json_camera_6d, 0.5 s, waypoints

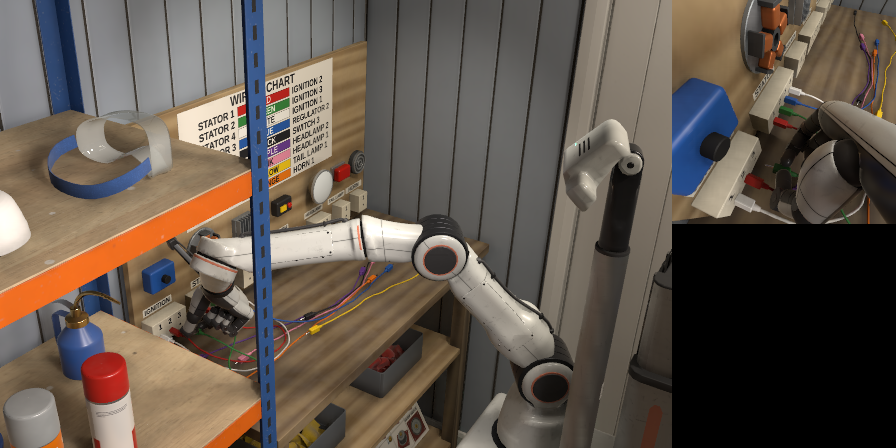R -303 235 1676, -51 76 39, 50 -11 86, 0, tips 23 52 154, 26 80 157, 9 64 89, -14 61 80, -31 59 72. Base. Camera 1011, 1 -89 -45
{"arm": {"position": [-0.303, 0.235, 1.676], "rotation": [-0.701, -0.635, 0.324, 0.496, -0.108, 0.862], "gripper": 0.000, "thumb": [0.023, 0.052, 0.154], "index": [0.026, 0.080, 0.157], "middle": [0.009, 0.064, 0.089], "ring": [-0.014, 0.061, 0.080], "little": [-0.031, 0.059, 0.072]}, "base": [0.000, 0.000, 0.000]}

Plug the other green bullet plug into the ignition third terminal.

{"arm": {"position": [-0.309, 0.234, 1.680], "rotation": [-0.679, -0.641, 0.358, 0.530, -0.090, 0.843], "gripper": 0.000, "thumb": [0.028, 0.073, 0.144], "index": [0.031, 0.059, 0.144], "middle": [0.009, 0.064, 0.089], "ring": [-0.014, 0.062, 0.080], "little": [-0.031, 0.059, 0.072]}, "base": [0.000, 0.000, 0.000]}
